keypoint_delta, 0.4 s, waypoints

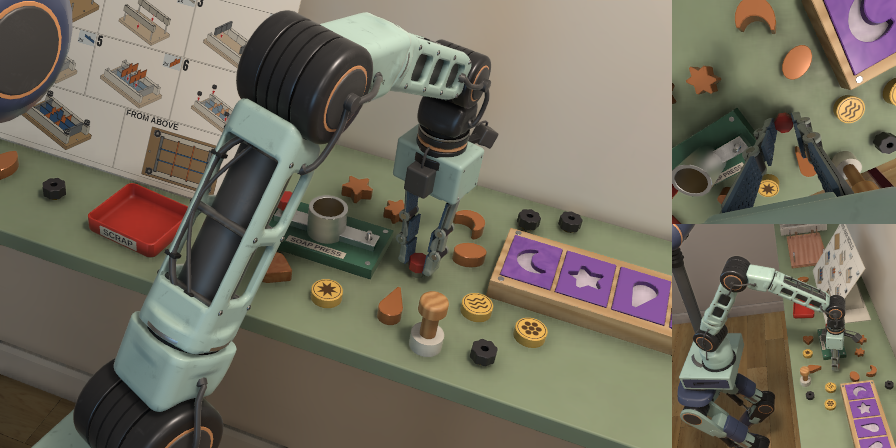R 189 828 985, 0 100 0, 80 0 -60, 27. Camera 1794, 6 62 78, 100 -9 0

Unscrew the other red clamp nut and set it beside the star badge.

R500499500489501508511501492
